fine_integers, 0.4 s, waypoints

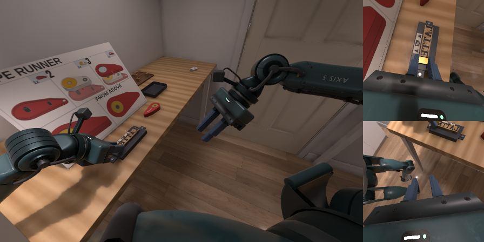R 332 -174 119, 4 64 -77, 100 -7 0, 30. L 440 84 33, 48 -46 -75, -70 -72 -1, 23. Base. Head -19 42. Camera 106 -27 394, 71 -25 -66, -33 -94 0
33236,-17410,11924,-18874,-17623,-6846,3004,44000,8387,3336,25190,-10249,9578,2261,0,0,0,-3375,7276

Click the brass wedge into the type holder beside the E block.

33413,-17407,11890,-18872,-17606,-6823,3004,44338,8048,1442,25357,-10234,9213,1251,-10,8,3,-3375,7276
